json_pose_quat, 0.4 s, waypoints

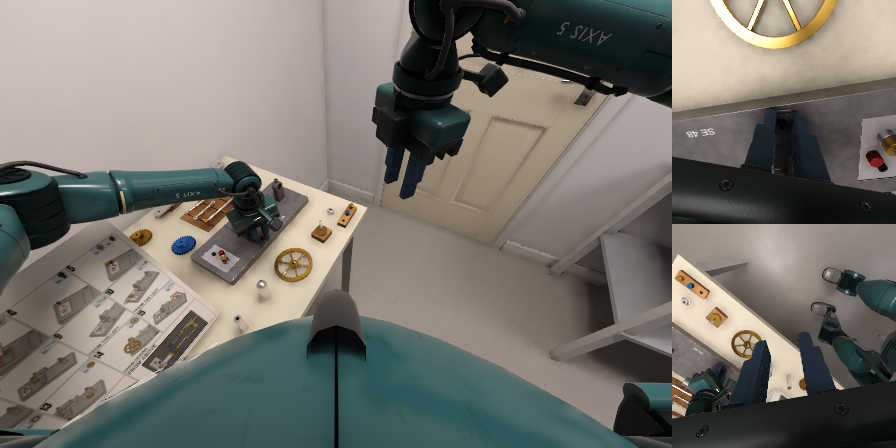R 395 -93 343, -1 1 -100, -88 -47 1, 28. L 522 202 40, 6 5 -100, -60 80 0, 16. Base. Head 0 50. Camera 106 0 592, 64 0 -77, 0 -100 0
{"right": {"position": [0.395, -0.093, 0.343], "rotation": [0.000, 0.857, -0.515, -0.005], "gripper": 0.028}, "left": {"position": [0.522, 0.202, 0.040], "rotation": [0.036, -0.319, 0.947, 0.012], "gripper": 0.016}, "base": [0.000, 0.000, 0.000], "head": [0.001, 0.874]}

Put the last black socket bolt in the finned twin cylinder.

{"right": {"rotation": [0.001, 0.857, -0.515, -0.006]}, "left": {"position": [0.508, 0.203, 0.081]}}
